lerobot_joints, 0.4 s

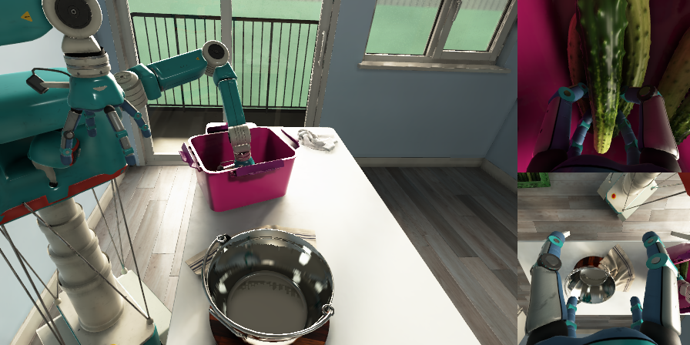R joints 130 21 -85 61 129 -97 -22, 416 52 435, 0 0 -100, 0 100 0, 126, tips 0 -73 123, 72 0 123, 0 72 123, -72 0 123. L joints 79 102 -118 116 -105 42 -124, 322 533 45, 12 9 -99, -93 -35 -14, 40, tips 0 27 122, 24 0 123, 0 -26 123, -27 0 123. Torso joints 405. Camera 915 -129 690, -53 65 -55, 76 65 5
{"right_j1.pos": 130.1, "right_j2.pos": 20.7, "right_j3.pos": -84.8, "right_j4.pos": 61.1, "right_j5.pos": 128.6, "right_j6.pos": -97.2, "right_j7.pos": -21.5, "right_grip.pos": 100, "right_thumb_x.pos": 0.0, "right_thumb_y.pos": -72.5, "right_thumb_z.pos": 123.2, "right_index_x.pos": 72.4, "right_index_y.pos": 0.0, "right_index_z.pos": 123.3, "right_middle_x.pos": 0.0, "right_middle_y.pos": 72.4, "right_middle_z.pos": 123.3, "right_ring_x.pos": -72.4, "right_ring_y.pos": 0.0, "right_ring_z.pos": 123.3, "left_j1.pos": 78.6, "left_j2.pos": 101.5, "left_j3.pos": -117.7, "left_j4.pos": 115.6, "left_j5.pos": -105.1, "left_j6.pos": 41.8, "left_j7.pos": -123.6, "left_grip.pos": 32, "left_thumb_x.pos": 0.0, "left_thumb_y.pos": 27.3, "left_thumb_z.pos": 122.4, "left_index_x.pos": 24.4, "left_index_y.pos": 0.0, "left_index_z.pos": 122.7, "left_middle_x.pos": 0.0, "left_middle_y.pos": -26.4, "left_middle_z.pos": 122.7, "left_ring_x.pos": -27.2, "left_ring_y.pos": 0.0, "left_ring_z.pos": 123.1, "t1.pos": 404.9}

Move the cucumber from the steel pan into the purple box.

{"right_j1.pos": 130.1, "right_j2.pos": 20.8, "right_j3.pos": -84.8, "right_j4.pos": 61.3, "right_j5.pos": 128.7, "right_j6.pos": -97.1, "right_j7.pos": -21.4, "right_grip.pos": 100, "right_thumb_x.pos": 0.0, "right_thumb_y.pos": -72.5, "right_thumb_z.pos": 123.2, "right_index_x.pos": 72.3, "right_index_y.pos": 0.0, "right_index_z.pos": 123.3, "right_middle_x.pos": 0.0, "right_middle_y.pos": 72.3, "right_middle_z.pos": 123.3, "right_ring_x.pos": -72.3, "right_ring_y.pos": 0.0, "right_ring_z.pos": 123.3, "left_j1.pos": 79.4, "left_j2.pos": 102.7, "left_j3.pos": -117.0, "left_j4.pos": 116.3, "left_j5.pos": -104.0, "left_j6.pos": 43.2, "left_j7.pos": -124.8, "left_grip.pos": 38, "left_thumb_x.pos": 0.0, "left_thumb_y.pos": 31.0, "left_thumb_z.pos": 122.6, "left_index_x.pos": 27.6, "left_index_y.pos": 0.0, "left_index_z.pos": 122.8, "left_middle_x.pos": 0.0, "left_middle_y.pos": -29.4, "left_middle_z.pos": 123.1, "left_ring_x.pos": -30.1, "left_ring_y.pos": 0.0, "left_ring_z.pos": 123.3, "t1.pos": 404.9}
